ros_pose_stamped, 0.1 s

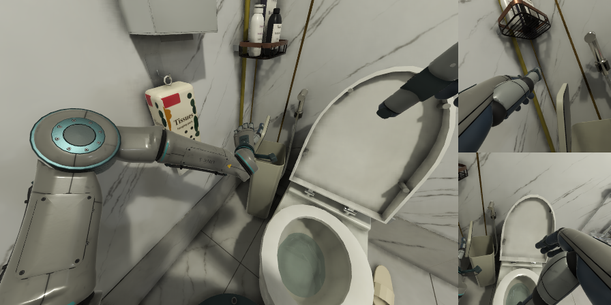R 304 -156 1012, 31 24 -92, 61 -79 0, 93, tips 15 -10 122, 21 103 119, 4 105 123, -13 105 119, -28 101 98. L 661 -28 690, 69 -25 -68, -73 -24 -64, 0, tips 64 -95 79, 23 -89 110, 5 -92 116, -13 -86 111, -33 -77 96. Camera 134 10 1059, 76 9 -64, 12 -99 0
right_pose: {position: {x: 0.3038, y: -0.1563, z: 1.0118}, orientation: {x: -0.927, y: -0.315, z: -0.192, w: 0.065}}
right_gripper: {position: 0.0931}
right_thumb: {thumb_x: 0.0148, thumb_y: -0.0097, thumb_z: 0.1220}
right_index: {index_x: 0.0213, index_y: 0.1034, index_z: 0.1191}
right_middle: {middle_x: 0.0039, middle_y: 0.1051, middle_z: 0.1229}
right_ring: {ring_x: -0.0126, ring_y: 0.1054, ring_z: 0.1195}
right_little: {little_x: -0.0284, little_y: 0.1015, little_z: 0.0984}
left_pose: {position: {x: 0.6613, y: -0.0277, z: 0.6896}, orientation: {x: -0.694, y: 0.600, z: -0.370, w: 0.144}}
left_gripper: {position: 0.0000}
left_thumb: {thumb_x: 0.0640, thumb_y: -0.0954, thumb_z: 0.0793}
left_index: {index_x: 0.0233, index_y: -0.0885, index_z: 0.1096}
left_middle: {middle_x: 0.0051, middle_y: -0.0922, middle_z: 0.1162}
left_ring: {ring_x: -0.0134, ring_y: -0.0864, ring_z: 0.1105}
left_little: {little_x: -0.0332, little_y: -0.0765, little_z: 0.0962}

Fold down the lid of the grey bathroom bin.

right_pose: {position: {x: 0.3040, y: -0.1564, z: 1.0115}, orientation: {x: -0.927, y: -0.315, z: -0.192, w: 0.065}}
left_pose: {position: {x: 0.6884, y: -0.0335, z: 0.6758}, orientation: {x: -0.695, y: 0.599, z: -0.370, w: 0.145}}
left_index: {index_x: 0.0229, index_y: -0.0884, index_z: 0.1097}
left_middle: {middle_x: 0.0052, middle_y: -0.0919, middle_z: 0.1163}
left_ring: {ring_x: -0.0133, ring_y: -0.0861, ring_z: 0.1105}
left_little: {little_x: -0.0331, little_y: -0.0767, little_z: 0.0960}
